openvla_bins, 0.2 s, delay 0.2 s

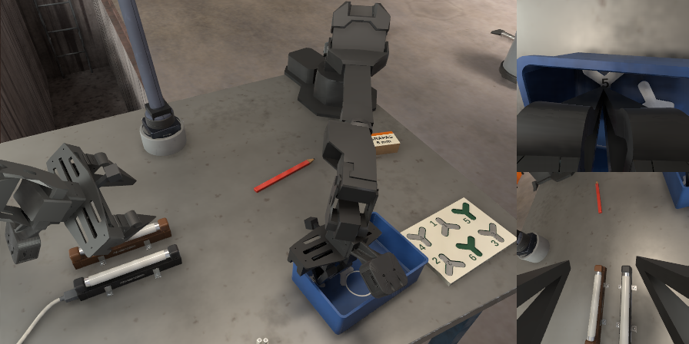R -176 42 582, 45 12 88, 53 76 -38, 66. L 102 177 657, -13 77 62, 84 -25 48, 0. Camera 598, 0 -73 -69

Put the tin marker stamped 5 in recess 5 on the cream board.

128 128 128 128 128 128 255 131 128 128 128 127 127 0
